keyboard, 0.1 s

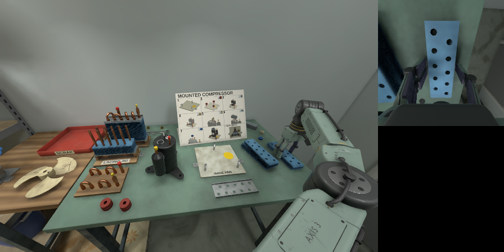R 493 465 477, 0 100 0, 99 0 16, 66. Base. Head 17 33. Camera 492, 0 54 84, 100 0 0

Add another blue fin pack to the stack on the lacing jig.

> x15
